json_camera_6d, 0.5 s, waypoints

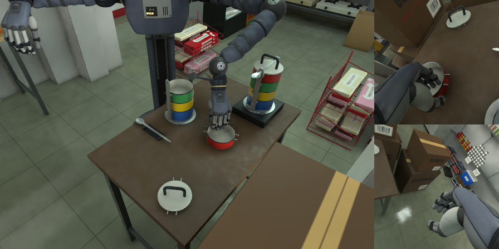R -504 -253 821, 0 72 69, -4 69 -72, 26, tips 15 26 125, 21 68 126, 5 67 125, -13 68 121, -28 69 110. L 101 -6 1002, -11 70 71, -20 -71 67, 26, tips 15 -26 124, 21 -67 125, 4 -68 126, -12 -68 121, -27 -70 109. Camera 734, 0 -73 -69
{"right": {"position": [-0.504, -0.253, 0.821], "rotation": [0.999, 0.032, -0.031, -0.045, 0.691, -0.722], "gripper": 0.026, "thumb": [0.015, 0.026, 0.125], "index": [0.021, 0.068, 0.126], "middle": [0.005, 0.067, 0.125], "ring": [-0.013, 0.068, 0.121], "little": [-0.028, 0.069, 0.110]}, "left": {"position": [0.101, -0.006, 1.002], "rotation": [-0.974, 0.063, -0.217, -0.196, -0.713, 0.674], "gripper": 0.026, "thumb": [0.015, -0.026, 0.124], "index": [0.021, -0.067, 0.125], "middle": [0.004, -0.068, 0.126], "ring": [-0.012, -0.068, 0.121], "little": [-0.027, -0.070, 0.109]}}

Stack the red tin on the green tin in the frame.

{"right": {"position": [-0.504, -0.253, 0.821], "rotation": [0.999, 0.032, -0.031, -0.045, 0.692, -0.721], "gripper": 0.026, "thumb": [0.015, 0.026, 0.125], "index": [0.021, 0.068, 0.125], "middle": [0.005, 0.067, 0.125], "ring": [-0.013, 0.068, 0.121], "little": [-0.028, 0.069, 0.110]}, "left": {"position": [0.102, 0.015, 1.020], "rotation": [-0.974, 0.063, -0.219, -0.198, -0.709, 0.677], "gripper": 0.027, "thumb": [0.015, -0.026, 0.124], "index": [0.021, -0.067, 0.125], "middle": [0.003, -0.068, 0.126], "ring": [-0.012, -0.068, 0.121], "little": [-0.028, -0.070, 0.109]}}
